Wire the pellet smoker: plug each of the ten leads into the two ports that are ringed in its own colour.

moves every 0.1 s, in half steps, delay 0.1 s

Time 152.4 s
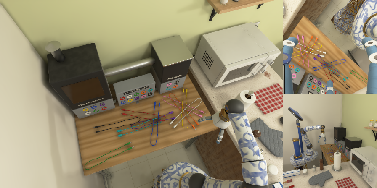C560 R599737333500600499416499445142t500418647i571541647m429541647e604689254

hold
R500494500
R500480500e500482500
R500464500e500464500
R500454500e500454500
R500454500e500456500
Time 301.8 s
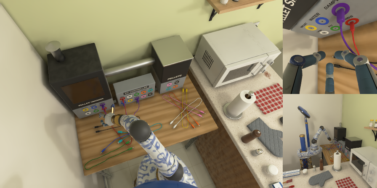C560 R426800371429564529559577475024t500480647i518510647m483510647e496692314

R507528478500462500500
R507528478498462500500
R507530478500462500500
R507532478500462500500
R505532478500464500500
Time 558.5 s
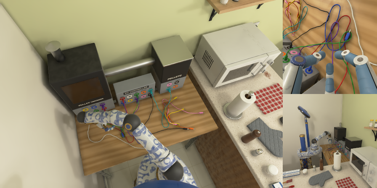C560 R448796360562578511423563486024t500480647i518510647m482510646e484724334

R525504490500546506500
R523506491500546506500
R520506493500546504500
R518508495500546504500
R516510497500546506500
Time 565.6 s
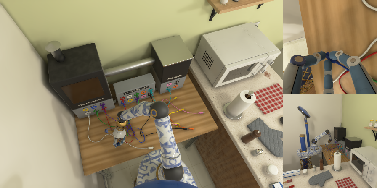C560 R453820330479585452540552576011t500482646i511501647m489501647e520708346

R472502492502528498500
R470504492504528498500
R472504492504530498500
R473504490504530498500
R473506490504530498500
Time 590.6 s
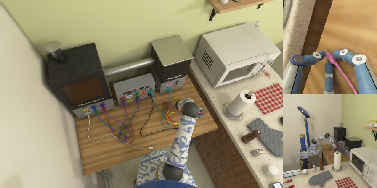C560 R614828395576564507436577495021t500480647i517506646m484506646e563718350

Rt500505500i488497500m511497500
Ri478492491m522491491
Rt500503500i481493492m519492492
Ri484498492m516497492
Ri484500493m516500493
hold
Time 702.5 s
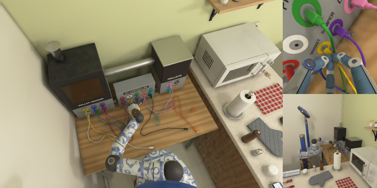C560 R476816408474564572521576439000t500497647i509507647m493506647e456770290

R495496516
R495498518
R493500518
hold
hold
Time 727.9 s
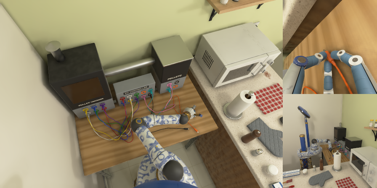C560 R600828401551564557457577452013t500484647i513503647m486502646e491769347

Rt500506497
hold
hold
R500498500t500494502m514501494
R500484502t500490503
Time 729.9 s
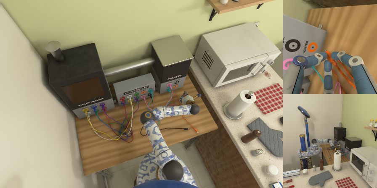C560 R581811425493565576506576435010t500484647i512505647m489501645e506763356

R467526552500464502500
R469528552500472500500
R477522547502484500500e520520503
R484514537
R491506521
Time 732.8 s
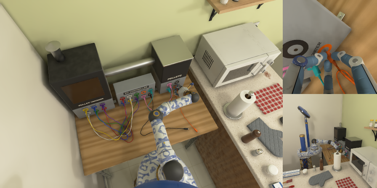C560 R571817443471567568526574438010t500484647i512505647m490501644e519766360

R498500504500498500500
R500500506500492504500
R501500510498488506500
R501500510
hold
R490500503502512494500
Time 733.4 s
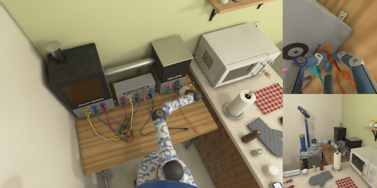C560 R571817444466567565528574438010t500484647i511506647m490501644e524766361

R486502503505524488500
R486502503505518490500
R494502506502506498500
R501502508500492506500
R503500508497482508500
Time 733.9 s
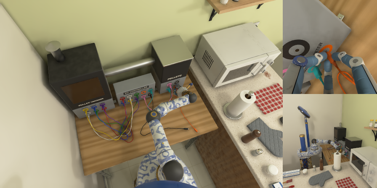C560 R570817444476567570525574437010t500484647i511507647m490501644e515766359

hold
R498500506500500500500
hold
R496502504
hold
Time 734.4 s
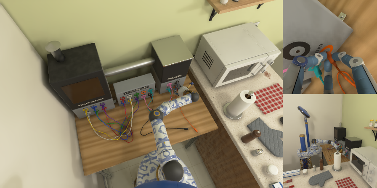C560 R571816444471567568526574438010t500484647i511507647m490501644e520766360

hold
hold
R498502502i489495495m508499497
Ri497499499m502500499
R498502502t500499500i500501500m500501500
R498500500t500498500i501501500m499501500
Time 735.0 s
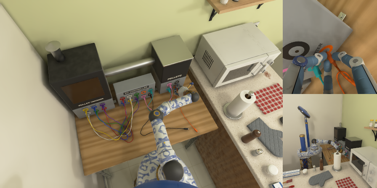C560 R571817444471567568526574438011t500484647i512507647m489501644e520766360

R501500490502504500500t500497500i501501499m499502500
R505500480504508502500t500497500i502501499m498502500
R508500476506510502500
R505500480504508500500t500499500
R503500490502504500500t500501500i502501500m498503501
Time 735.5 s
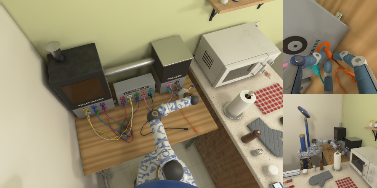C560 R572817441474565572522576439018t500481647i515509647m486503644e517766359

Rt500501500m498505502
R500500500m498505502
hold
Rm499502500
R500502502
R500506504
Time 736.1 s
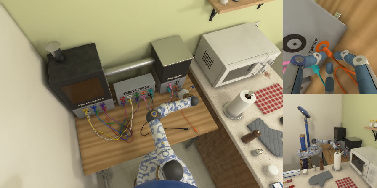C560 R572817440474564572521577439021t500482647i516510647m484508646e515766359

R498510506
R498510506
hold
hold
hold
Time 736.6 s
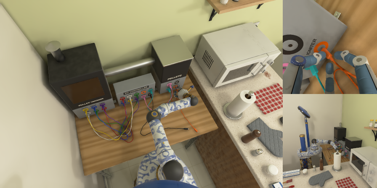C560 R571819441474564572521576439021t500481647i516510647m484509646e516767359

hold
Rt500503500i485490494m515492495
hold
Ri486492495
Rt500503500i482491492m513493495
R500500502t500504499i480490489m520491490
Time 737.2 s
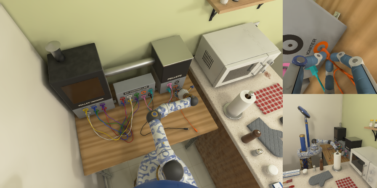C560 R571819441474564572521576439009t500483647i509504645m491504645e516767359

Rt500505499m523492488
Rt500506498i481492489m524493486
Rt500508497
Rt500508495i479493488
hold
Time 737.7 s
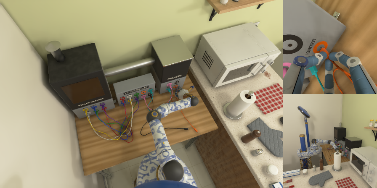C560 R572819441474564572521576439006t500484648i509502646m492502646e516766359

hold
hold
R498498504
R498494504
R496494504
R496494506
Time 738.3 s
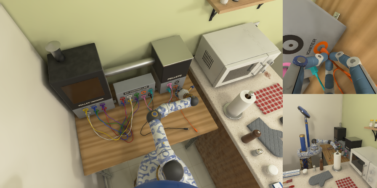C560 R572818441474565572521576439004t500487645i509502647m492503646e516766359

R495496508e496506498
R493496510
R491498511
R491496513
R493498516t500494504
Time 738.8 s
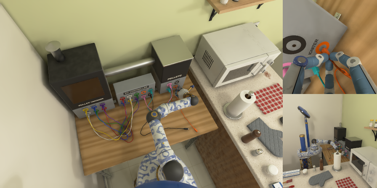C560 R572817441475565572521576439004t500488644i509502647m492503646e516767359

R493498518t500490506
R493498520t500489506
R491500519t500497502
R487500519t500503498
R483500521t500506497
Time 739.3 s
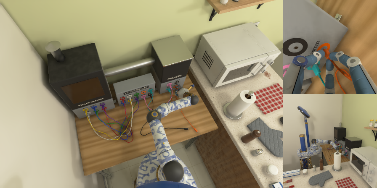C560 R572816442475565572521576439011t500478650i509502647m493504646e516766359

R485500521
R486500523
hold
hold
hold
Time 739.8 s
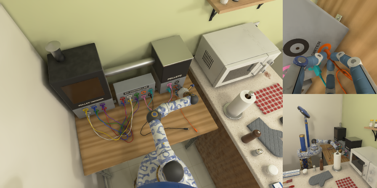C560 R572816442475565572521576438008t500484648i510505647m493506646e516766359

R485506521
R483508521
R482508523
hold
R485500519
hold
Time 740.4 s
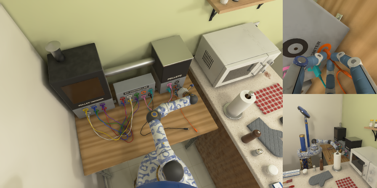C560 R571817443475565572521576438008t500484647i509505647m493506646e516766359

hold
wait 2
R495500510t500499499i506504499m491503500
R504502500t500496499i510506499m487505500
R504502498i511506499m486505500
Ri508504500m492503500
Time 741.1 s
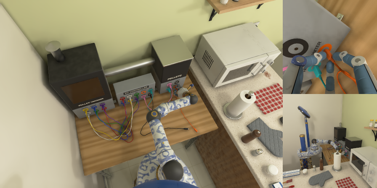C560 R571817443474565572522576439020t500482647i515509646m485509646e516766359

R502498496i501501500m499500500
R502498496i498499501m502499500
R505488488
R505476480500502500500
R506464472500510500500
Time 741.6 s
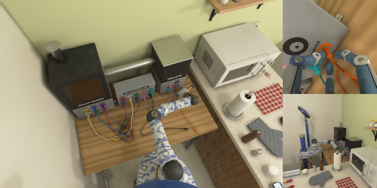C560 R572815441475564572521576439025t500480647i518511647m482510646e516766359

R506458468500518500500
R506460464500528500500
R502466464500534500500
R500472462498536500500e436490472
R500478462498536500500e440492470
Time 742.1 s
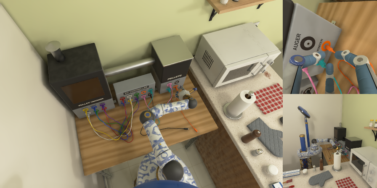C560 R574806432491564576507577436025t500480646i518510647m482510646e505760356

R500484462498536498500
R499488460500536498500
R497490458500538500500
R497492456498538500500
R497496456498538498500
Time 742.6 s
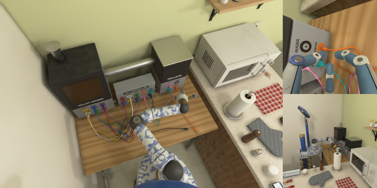C560 R574802420516564575485577438025t500480646i518510647m482510646e489757347

R495496456500538498500e445496452
R493498453500538500500
R493500451498538500500
R493502451498536500500
R493502449498536498500
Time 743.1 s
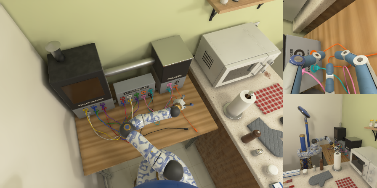C560 R573802407541564565465576446024t500480646i518510647m482510646e476754334

R491506447498538498500e467468452
R489506447500538500500e473458454
R489508447500538500500e481442459
R489508447498538500500e492428465
R487510447498538500500e498430470
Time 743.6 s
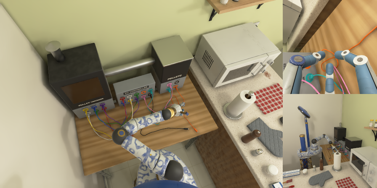C560 R572803392560564548449576460024t500480646i518510647m482510646e468744322

R485512449498536500500e490480471
R487514449498536500500
R487516447498538498500
R487516447498540498500
R487518447498540498500
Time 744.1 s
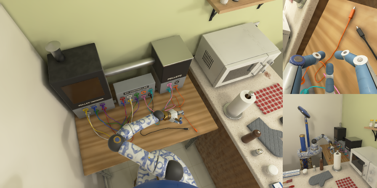C560 R568807378572564526439576479024t500480646i518510647m482510646e462745313

R487522447498538500500
R487524451500538500500
R489526457500534500500
R494528466498530500500
R501528478498520502500
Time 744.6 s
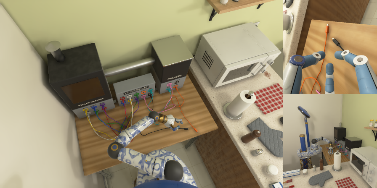C560 R565813364577564502436577500024t500480646i518510647m482510646e459763306

R507526486
R506518494
hold
R500500500500502500500
hold
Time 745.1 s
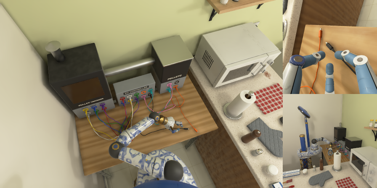C560 R566817362576564496436577503024t500480647i518510647m482510646e460766308

hold
R516502501i499499500m500501500
R532506500m501500501
R542510501
R546514501
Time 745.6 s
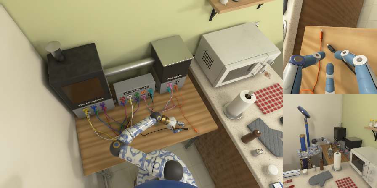C560 R570818362576564496436577504024t500480646i517510647m482510647e461767310

R540520499
R534524498
R526530500500500500500
R518534501
R510530499
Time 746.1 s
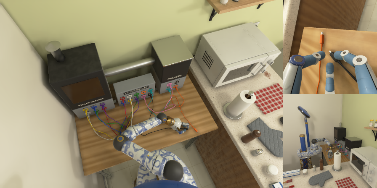C560 R579824362577564495436577504023t500480647i517510647m483510647e466768319

R504522498
R500512500
R500508500i501503500
Ri501505501m499505501
Ri501506501m499506501
Rt500505500i489498500m511498500
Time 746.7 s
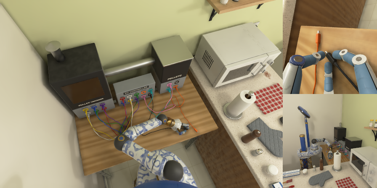C560 R580828362577564496436577504020t500480646i517506645m484505646e467770320

Ri478492491m523492490
Ri480493491m521493490
Rt500501500i483497492m517497492
Ri483500493m516500493
hold
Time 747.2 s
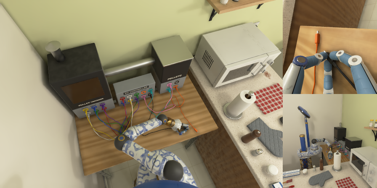C560 R580829362577564496436577504009t500485646i511501645m489501645e467771320

Ri484499493m517499492
hold
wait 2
R500484502
R502468504500498500500
R505454512500490500500
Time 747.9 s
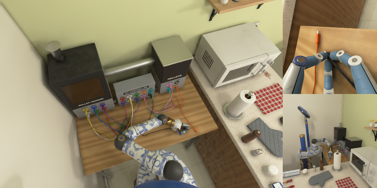C560 R580827362577564496436577504009t500485646i512502646m489502646e467770320

R508448525500480500500e498456506
R510448535500472500500e501444510
R511450541500466500500e505430514
R511456545500462500500e513416519
R509460549502462500500e521404521
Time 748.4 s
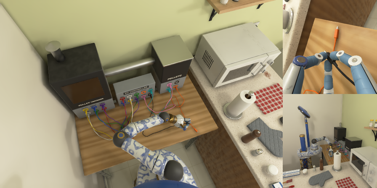C560 R582815369576565510436576491009t500485646i512502646m489502646e467756322

R507464549502462500500e525410520
R507468549500462498500e523448518
R507470549500462498500e509500513
R503472550500462500500e503540514
R501474552500462500500
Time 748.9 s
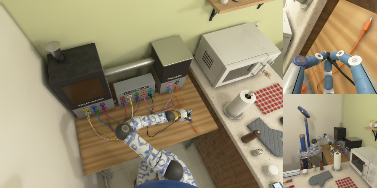C560 R584806383568565535443576470009t500485646i511502646m489502646e472740327

R501478552500462500500
R499482552502460500500
R499482550502460500500
R497484550500460500500
R495486548500460500500
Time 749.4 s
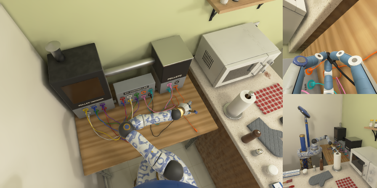C560 R584800397552564556456576453009t500485646i511502646m489502646e476749334

R493488548500460500500e536520536
R493490546500462500500
R493494544500462502500
R491496544500462502500
R491496542500462502500
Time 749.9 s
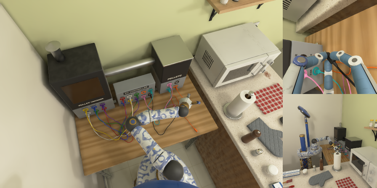C560 R582796410531564570475576441009t500485646i511502646m489502646e485752343

R489498541500462502500
R489500539500460502500
R489502539502462500500
R489506539502462500500e554512530
R488508537500462502500
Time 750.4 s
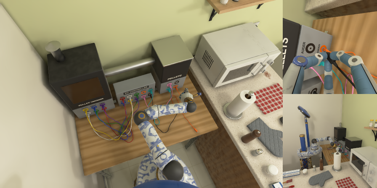C560 R579795421505564576496577436009t500485646i511502646m489502646e498751352

R487512539500462502500
R485514539500464502500
R483518539500468502500
R483516541500474500500
R485514539502484500500
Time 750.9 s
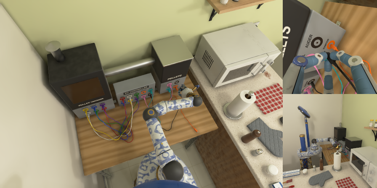C560 R575799432479565573517576438009t500485646i511502646m489502646e511754358

R488512533
R493506518
R498502506
hold
hold
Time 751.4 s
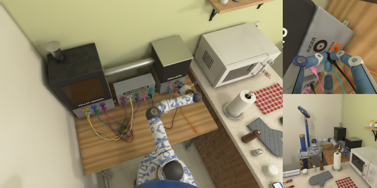C560 R572801439474564572522577440009t500485646i511502646m489502646e515755359

R497494510498502500500
R495490520
R495494520498502500500
R497498514
R495500508
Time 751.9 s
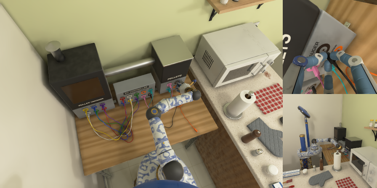C560 R571800442475565572521576438009t500485646i511502646m489502646e515754359

R496502506
R496502506
R497500508
R499498510500494502500
R501498510498488506500
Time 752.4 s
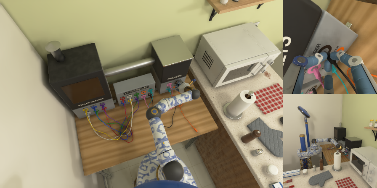C560 R571800444475565572521576438009t500485646i511503646m489502646e515754359

R501500508
R497500508500498500500
R492500505502512494500e468510492
R488500503505522490500e443514484
R488500503505518490500
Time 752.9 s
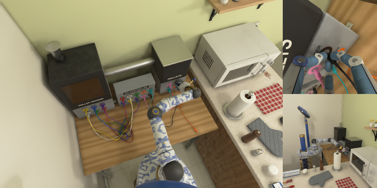C560 R571800445476566572520576438010t500485646i512503646m489503646e517754360

R494500506502506496500
R501502508500492504500
R505502508497482508500
R501500508498488506500
R498500506500500500500
